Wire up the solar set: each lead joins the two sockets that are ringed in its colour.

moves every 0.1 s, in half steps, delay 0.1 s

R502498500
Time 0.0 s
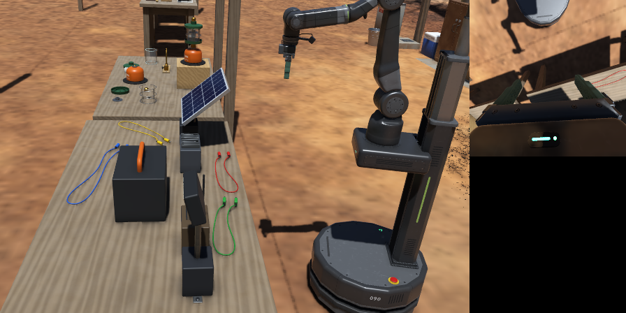C527 R563640721500600500486500401110e649552707

R502494500
R502482500e500482500
R502464500e500464500
R502452500e500456500
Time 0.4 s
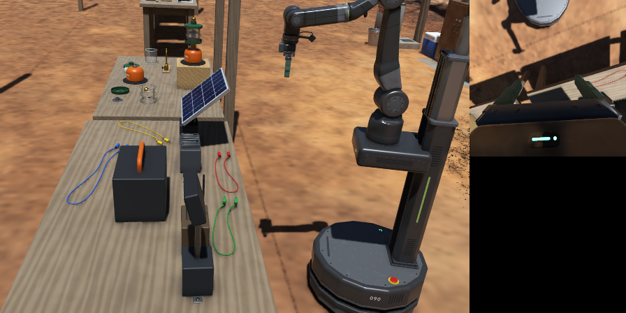C527 R563635721500600500486500401110e650549707

R502448500e502458500
R502452500e502458500
R502456500e500458500
R502458500e500458500
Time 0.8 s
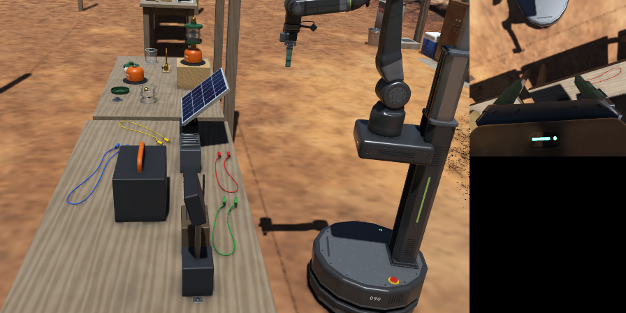C527 R563625721500600500486500401110e650539707

R502464500e498460500
R502478500e496466500
hold
hold
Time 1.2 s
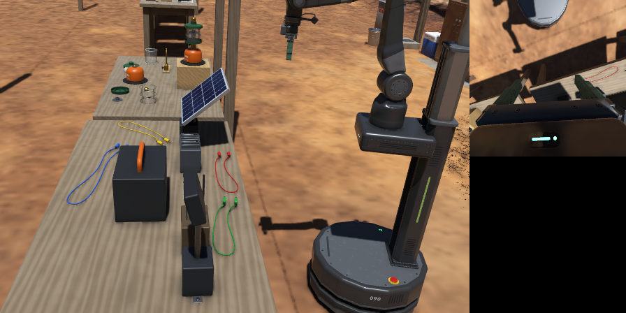C527 R563620721500600500486500401110e649533707

hold
hold
hold
B501502501
B505506502
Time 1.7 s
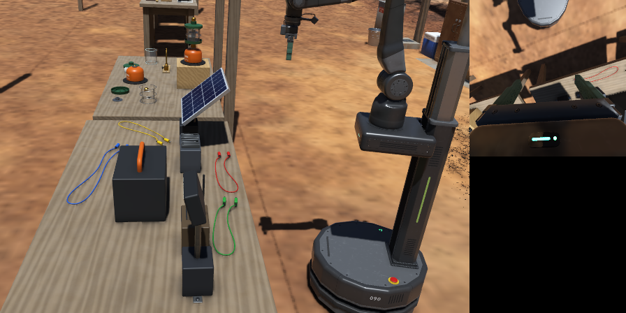C527 R563620721500600500486500401110e649533707

B510513505
B516521508
B520529511
B525535513
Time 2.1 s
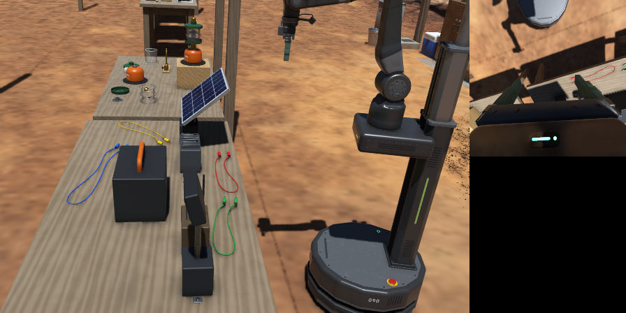C527 R557620713500600500488500401110e642533698

B529540515
B532545517
B535549519
B537552520
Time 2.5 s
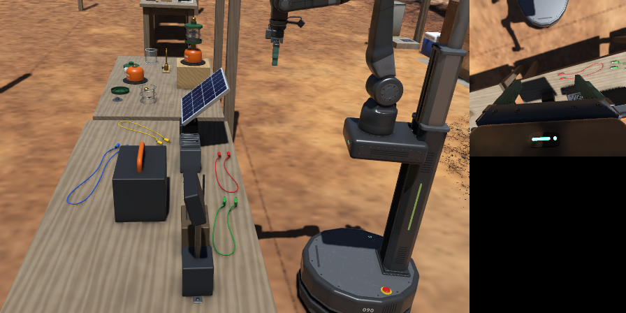C527 R541620691500600500493500400110e627533679

R500500498 B539555521
B540556521
B541557521
B540556521
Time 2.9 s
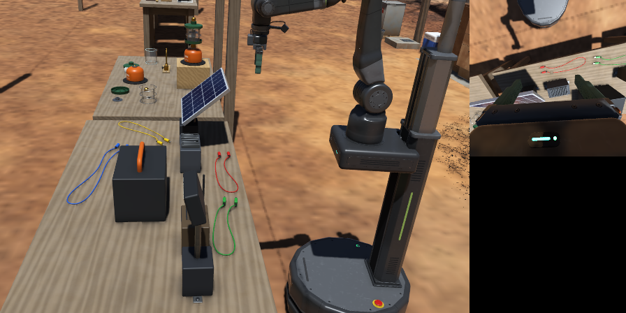C527 R522620659500600500499500400110e608533653

B539555521
B537553521
B535550519
B533545517
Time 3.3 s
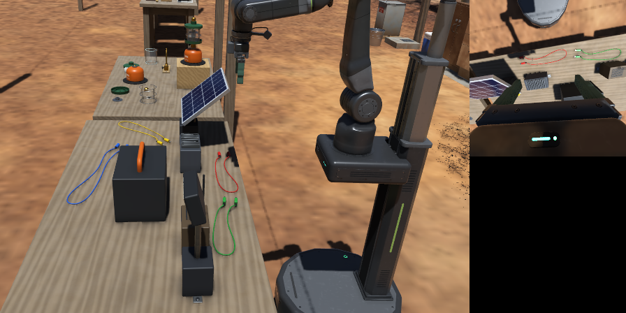C527 R506620627500600500506500400110e592533627

B529540515
B525534513
B521528511
B516522509
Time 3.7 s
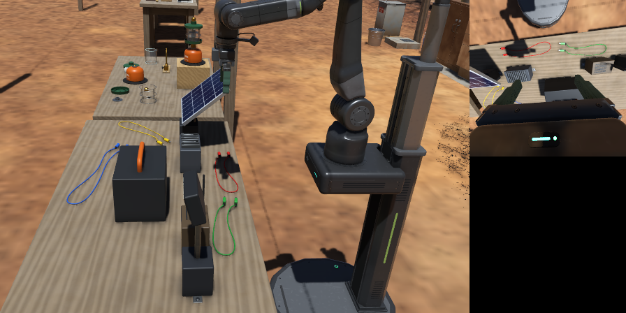C527 R496620604500600500510500400110e583533609

B510515506
B505507502
hold
hold
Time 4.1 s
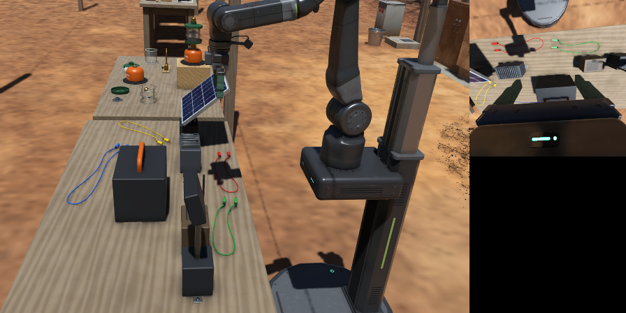C527 R493620597500600500511500401110e580533605

hold
hold
hold
hold
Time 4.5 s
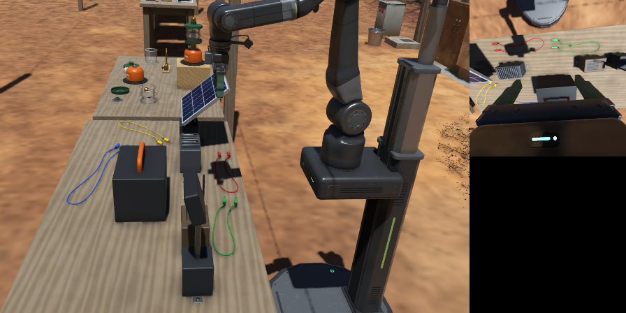C527 R493620597500600500511500401110e580533605

R502500500500502500460
R504506500502510500460
R504518498504518500460
R508546492508528500500
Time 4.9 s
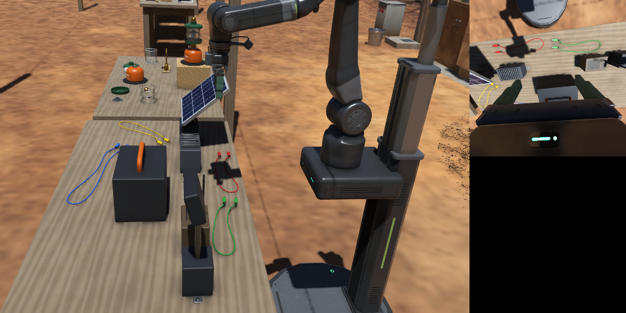C527 R493622597500600501504501400110e580533604

R510574490510538500500
R512596488510546500460
R512608488512552500460
R512614488514556497468
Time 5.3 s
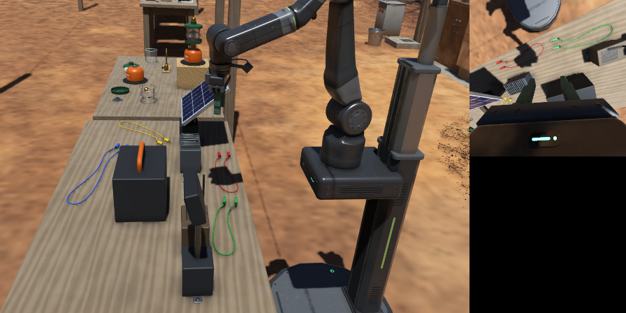C527 R495642594503600509471510405030e572536600

R512614490514562493500
R510614490512566492500
R510614490512568492500
R512614490512568490500
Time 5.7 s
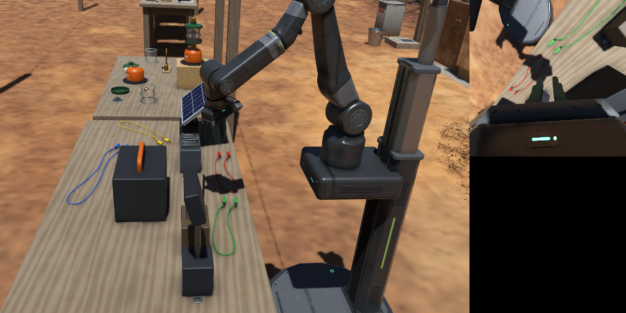C527 R497667592515598515432521430019e553545591

R514612487510568488500
R511612486508568488500
R511610486506566488500
R512598488502560488500
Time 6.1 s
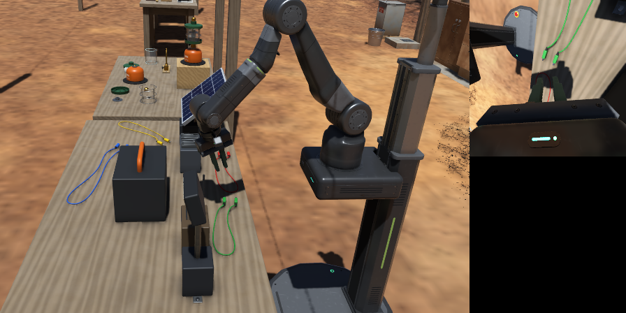C527 R499692589531594510409533473019e534560585

R510582492502550490500
R506560496500536492500
R504542496500524496500
R502524498500512498500
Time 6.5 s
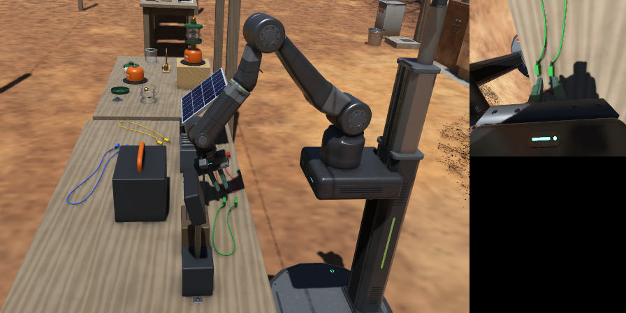C527 R500706587539592500408539501019e523571585

R502512500
R500504502
R500500502
hold
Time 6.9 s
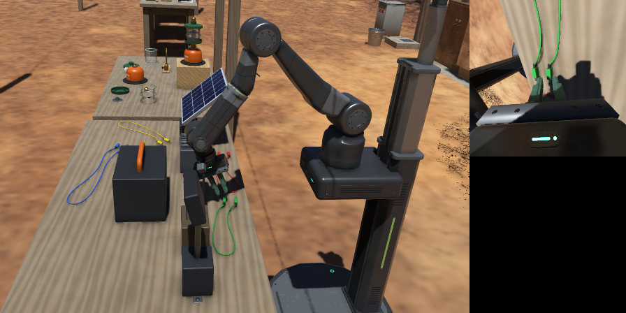C527 R500708587539592500408539502019e522573585

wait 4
R504498502
hold
hold
hold
R502506500
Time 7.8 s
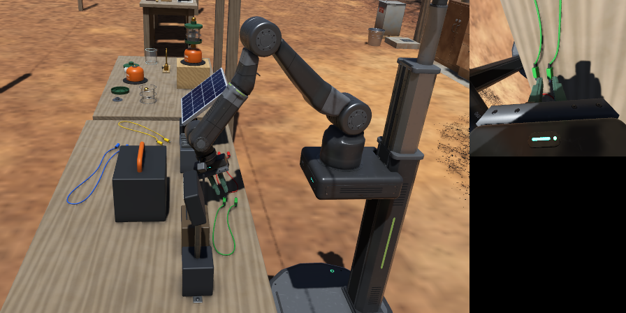C527 R500708587539592500408539502019e522572585

R504514500
R504520500
R504524500
R504522500
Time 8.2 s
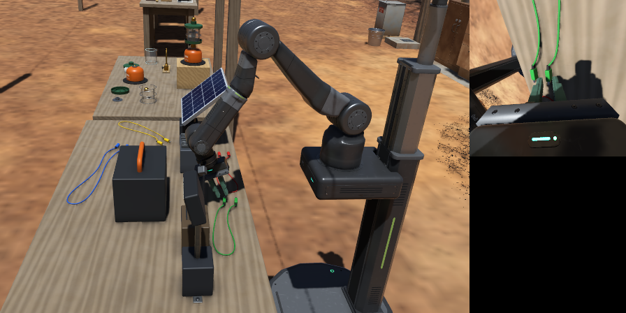C527 R501712587539592500408539502019e520575584

R502518500
R502512500498500502500
R502508500
hold
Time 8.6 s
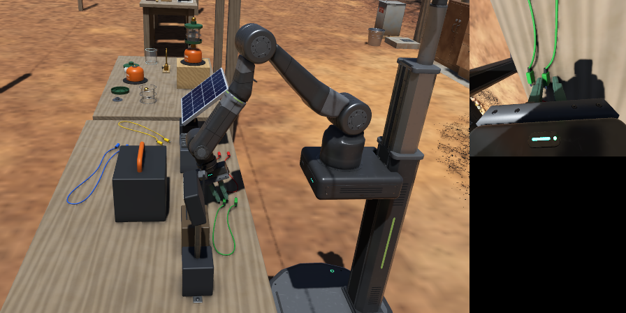C527 R501715587539592499408539502019e519577584

hold
R506502500
R510502500
R514502499
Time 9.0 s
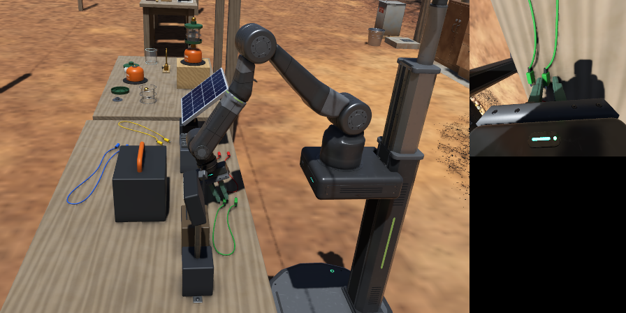C527 R502715587539592499408539502019e519577584

R514502499
R512504502
R508504502
R506504500500500502500
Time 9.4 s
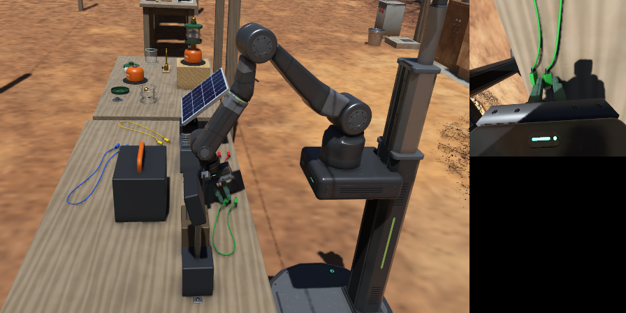C527 R504716587539592499408539502019e519577583

R508504500500500506500
R510506500501500514500
R512508500501500522500
R514510499501500528500
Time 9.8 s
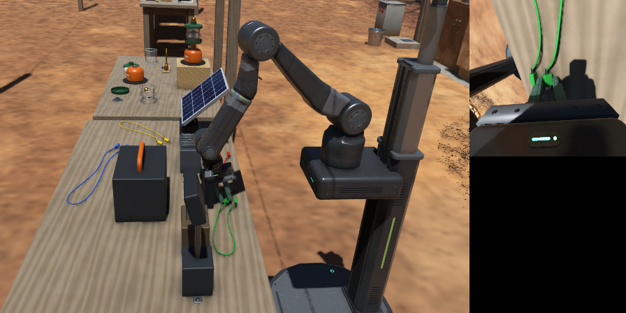C527 R504716587529596499404529502019e522574582

R514512501501502530500
R514514501501500532500
R514514501503500528500
R512512502513500516500
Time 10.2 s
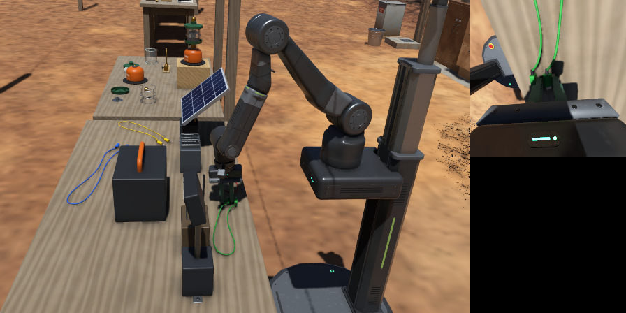C527 R505716587505600500400505502020e527569579

R512512502522500505500
R510510502526498499500
R510508502528498499500
R502496500528500501500
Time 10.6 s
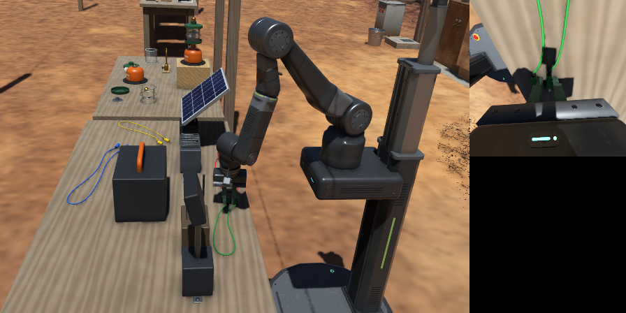C527 R506718587502598518400501502019e529571571

R502494500526500503500
R502496502516500501500
R502498502
hold
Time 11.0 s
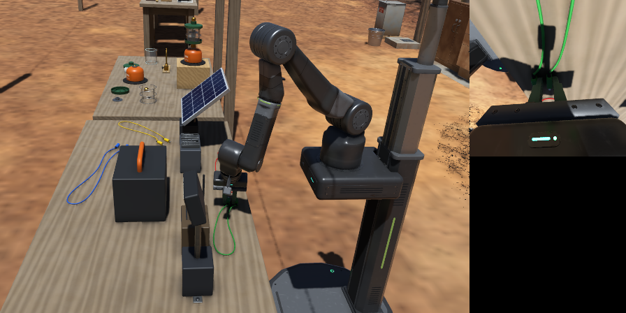C527 R506717587501595531400500502019e530573567

hold
R500500500500500502497
R500500500500500502497
hold
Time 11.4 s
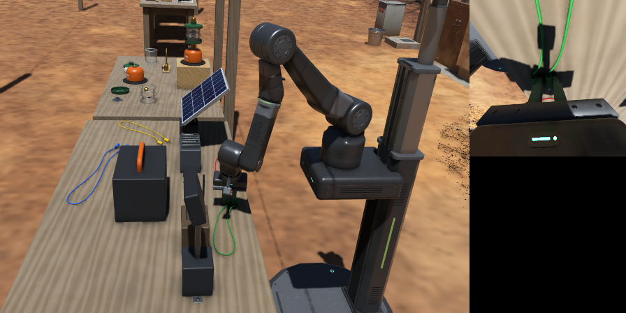C527 R506717587500595531400500502019e530573567

hold
R502500502
hold
R502500502
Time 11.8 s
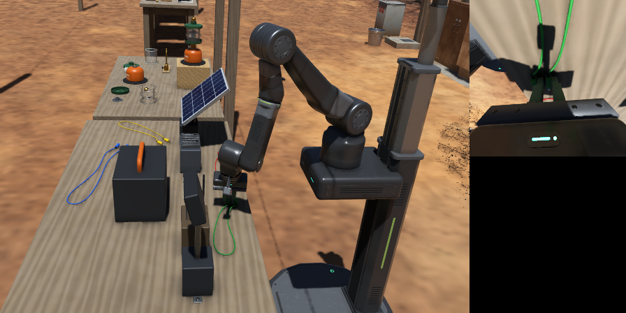C527 R506717587500595531400500502016e530573567

R502502502
hold
hold
hold
R498498500500500500503
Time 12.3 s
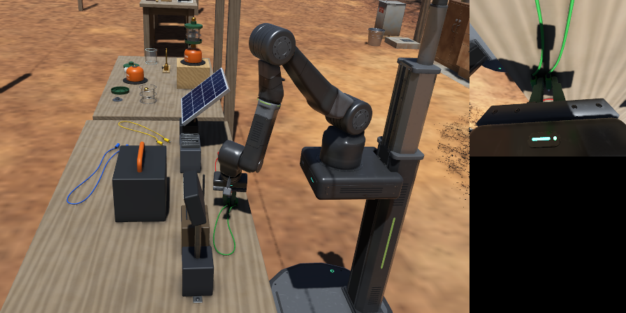C527 R506718587500595531400500502016e529573567

R492498500
R486498503
R484498503
R486498503
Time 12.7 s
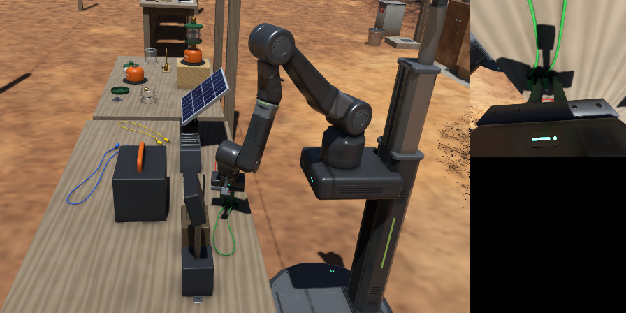C527 R504717587500595531400500502019e529574568

R490498500
R492498500
R496498502498500500500
R500490500494500500500
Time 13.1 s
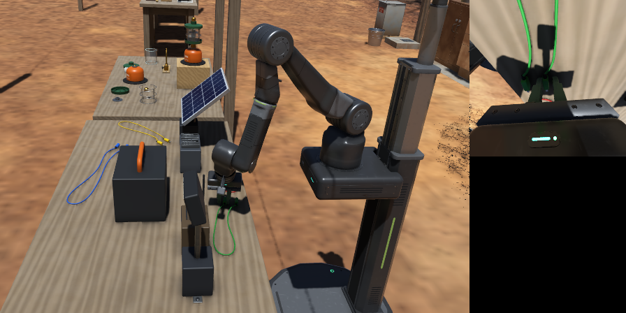C527 R501717587501595530400500502019e528574568

R502480498486500501500
R504472498480500497500
R502470498478500493500
R500476500481500487500
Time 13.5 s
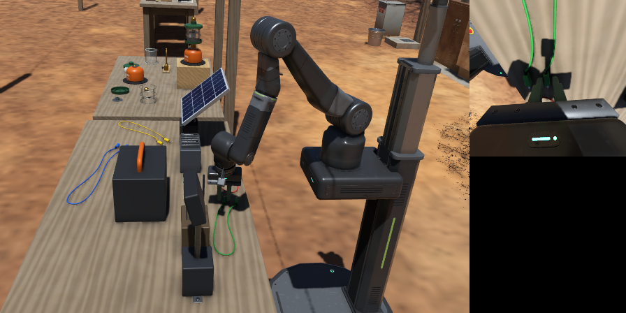C527 R502712586503598518400502502019e531568574

R500486502485502481500
R498492502487502476500
R498492502489502474500
R498492502489502474500
